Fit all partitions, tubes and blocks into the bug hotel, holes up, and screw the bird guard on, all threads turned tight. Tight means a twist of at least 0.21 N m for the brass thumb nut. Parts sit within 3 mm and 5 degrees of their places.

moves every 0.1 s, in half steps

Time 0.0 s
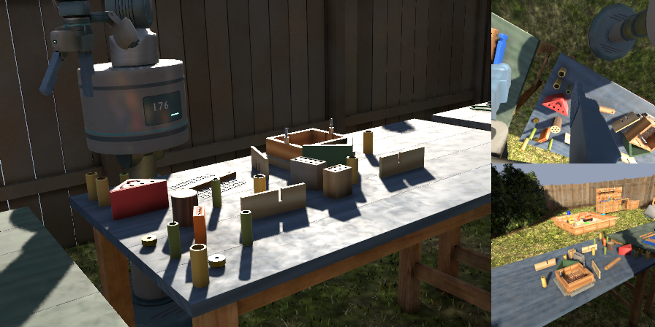C515 R400542576500600500570500571090e404404638

R500498503
E510509
E535531
E566559
E589579
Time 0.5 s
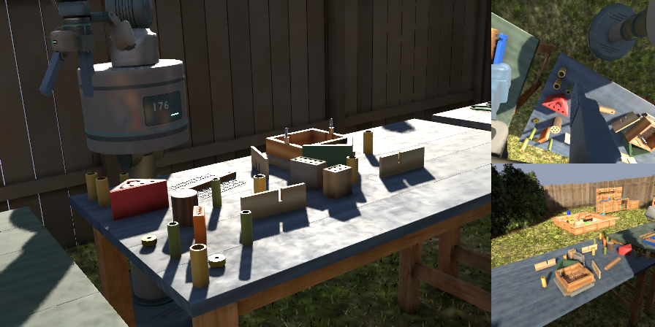C515 R400542576500600500570499571090e404404638

E591582
E571563
hold
hold
hold
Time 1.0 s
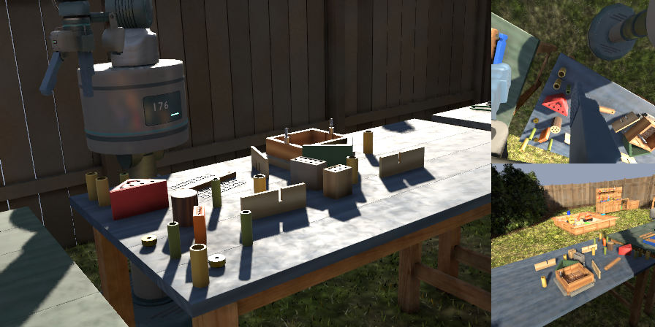C515 R400542576500600500570499571090e404404638

hold
hold
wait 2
B504498500
B513492500
B527484500
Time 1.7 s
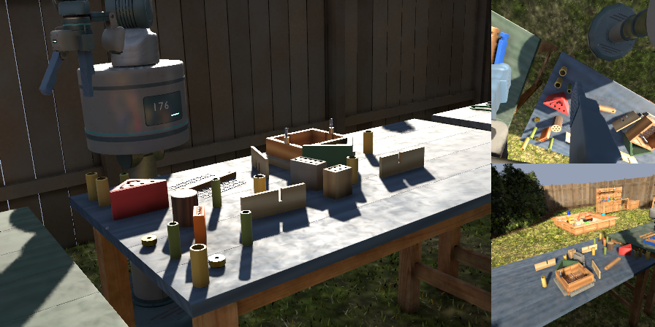C515 R401541574500600500570500571090e405404635

B539477500
B549472499
B553469499
B554468499
B550471500
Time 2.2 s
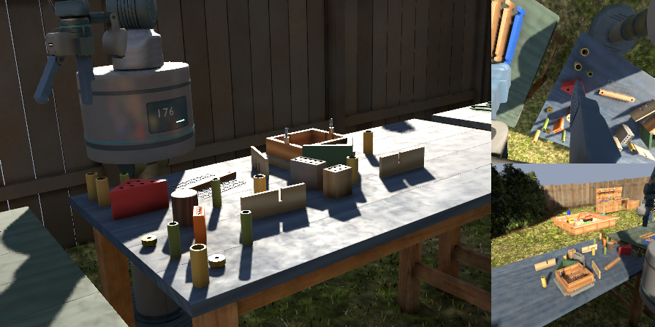C515 R409542545500600501570499571090e412404609

B542475500
B531482500
B518489500
hold
hold
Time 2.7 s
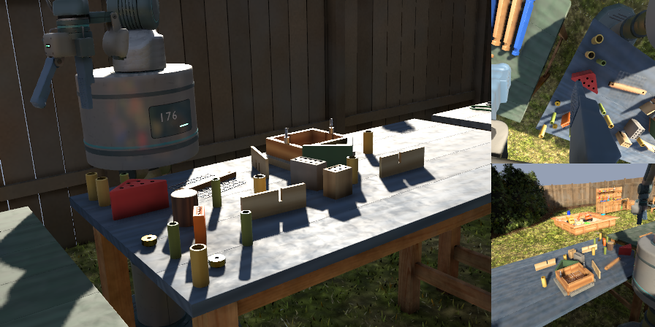C515 R412542533500600501570499571090e416403594

hold
hold
hold
R500496503
hold
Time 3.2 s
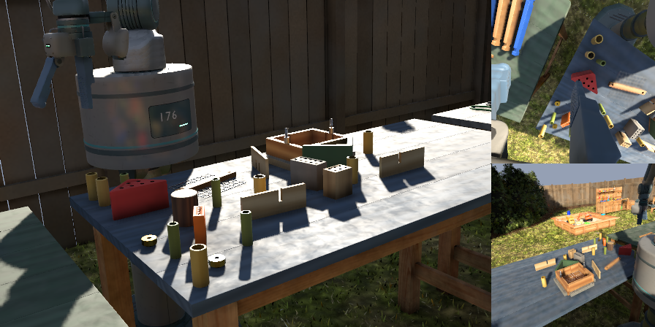C515 R412542533500600500570499571090e416404594

Re500506506
Re501512510
Re501516513
Re501518516
Re501520518
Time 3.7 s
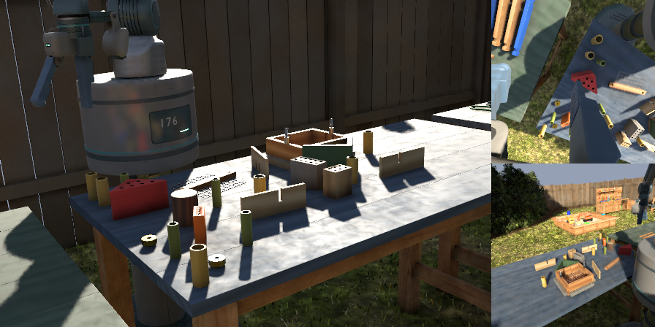C515 R412542533500600500570500571090e417406597

Re501524521
Re502526523
R500496503e502530526
Re502532526
Re502532526
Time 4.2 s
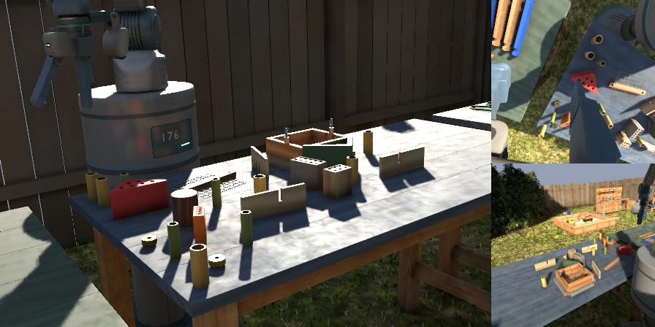C515 R412541533500600500570500571090e417413604

Re502532523
Re502532523
Re501534521
Re501534521
R500498503e502536520
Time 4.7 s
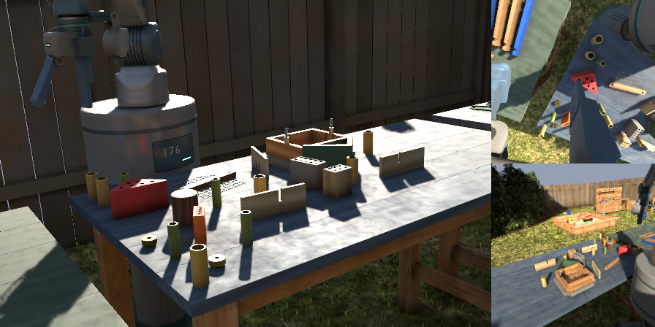C515 R412541533500600500570500571090e418421610

Re502536520
Re501536518
R500498503e501536518
Re501534516
Re500528511
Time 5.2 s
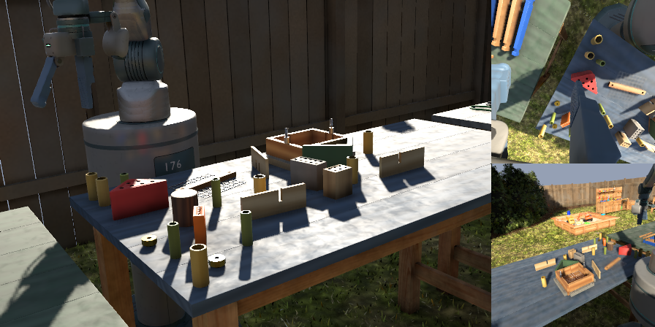C515 R412541533500600500570499571090e418429616

R499498501e501522507
Re501516504
R500500503
hold
hold
hold
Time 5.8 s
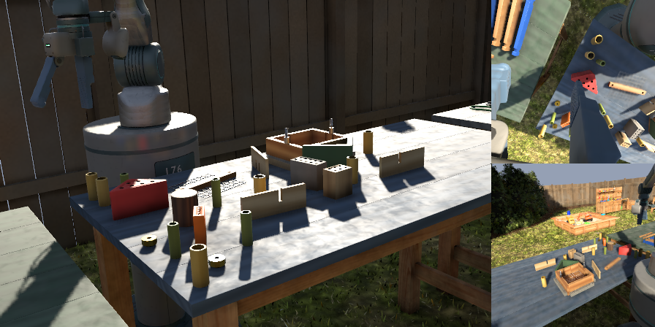C515 R412542533500600500570499571090e418433617

hold
R521502510500498500500
R548508518500496500460
R580514526500490500460
R598518531500486500460
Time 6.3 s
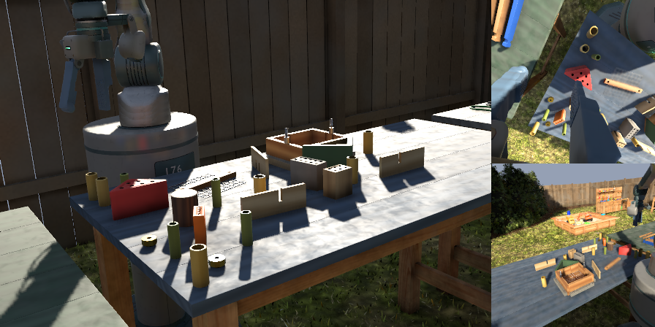C515 R423544536500600501567499575059e420432619

R614520537500482500460
R623522539499480498472
R628522541499478498500
R627524540499476498500
R626522540501472497500
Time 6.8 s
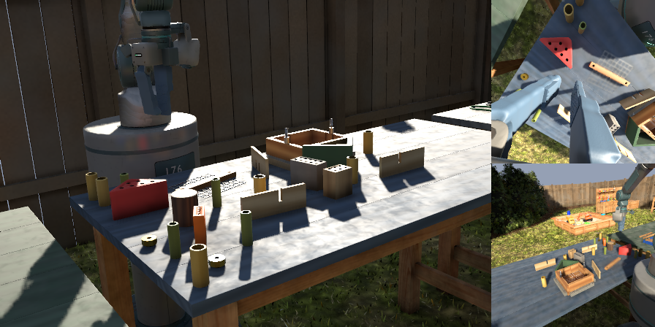C515 R455550545499600500551501586023e429432621

R627524541501470497500
R628522541501470497500
R628524540501470497500
R627522539501468497500
R627522539499468498500
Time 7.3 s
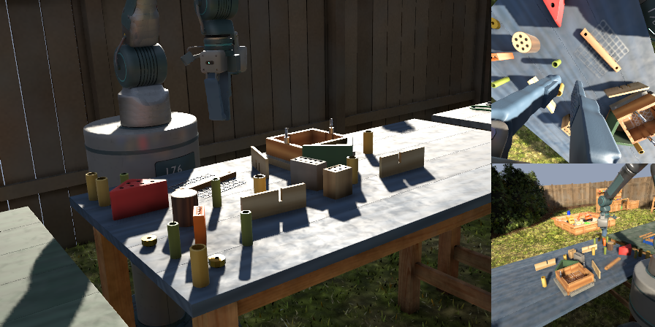C515 R487557555499600500527500596023e441435618

R627522541499468498500
R629524539501466498500
R629524538502466498500
R629524537500466498500
R629522540500468496500
